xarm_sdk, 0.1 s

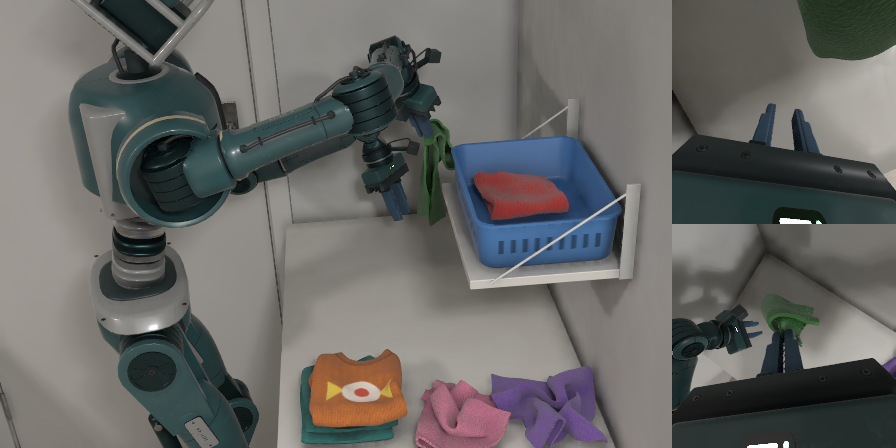R 560 53 1109, 40 25 -88, 52 -85 0, 4. L 543 179 868, 24 -27 -93, -75 -66 0, 24. Base. Camera -25 -1564 1845, 20 85 -48, 96 -27 -8
right.set_servo_cartesian([560.0, 53.0, 1109.5, -179.8, -28.3, 31.5])
right.set_gripper_position(33)
left.set_servo_cartesian([542.7, 178.9, 867.8, 180.0, -21.1, -48.7])
left.set_gripper_position(187)
base.move(0.0, 0.0, 0.0)

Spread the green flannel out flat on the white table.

right.set_servo_cartesian([560.0, 53.0, 1109.6, -179.8, -28.3, 31.4])
right.set_gripper_position(29)
